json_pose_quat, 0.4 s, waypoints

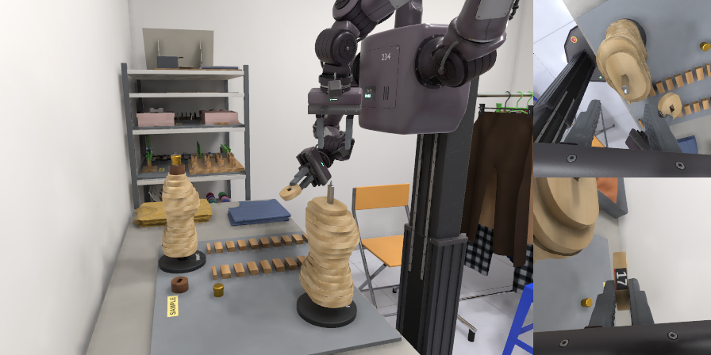R 369 -13 325, 77 48 -42, 51 -6 86, 14. L 349 162 468, -13 -20 -97, 84 -55 0, 49. Base. Camera 736 898 580, -28 -93 -23, -96 29 0
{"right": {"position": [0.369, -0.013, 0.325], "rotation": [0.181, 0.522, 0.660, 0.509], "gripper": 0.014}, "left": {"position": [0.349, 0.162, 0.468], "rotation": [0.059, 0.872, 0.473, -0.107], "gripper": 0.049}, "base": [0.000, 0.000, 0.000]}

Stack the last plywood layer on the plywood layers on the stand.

{"right": {"position": [0.350, 0.048, 0.382], "rotation": [0.278, 0.444, 0.626, 0.578], "gripper": 0.000}}
